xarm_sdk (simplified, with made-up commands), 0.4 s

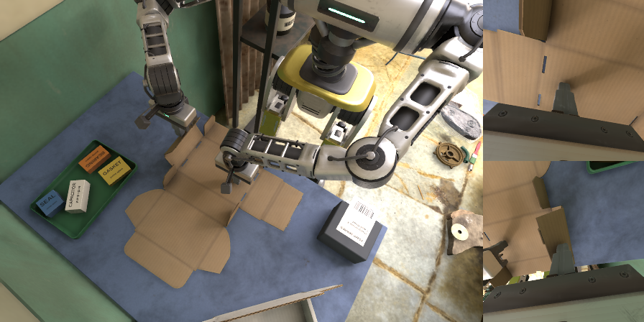R 355 -284 117, 0 0 -100, -1 -100 0, 0. L 363 -89 15, 0 4 -100, -1 -100 -4, 0. Base. Camera 648 59 802, -39 -19 -90, -50 87 3
right.set_servo_cartesian([354.6, -283.9, 116.6, -179.9, 0.0, -0.8])
right.set_gripper_position(0)
left.set_servo_cartesian([362.7, -89.3, 14.8, -177.7, 0.1, -0.5])
left.set_gripper_position(0)
base.move(0.0, 0.0, 0.0)

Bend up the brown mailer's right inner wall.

right.set_servo_cartesian([355.8, -235.6, 131.7, -182.0, 0.2, -0.8])
left.set_servo_cartesian([360.7, -71.9, 36.8, -177.8, 0.1, -0.5])
base.move(0.1, -0.1, 0.0)
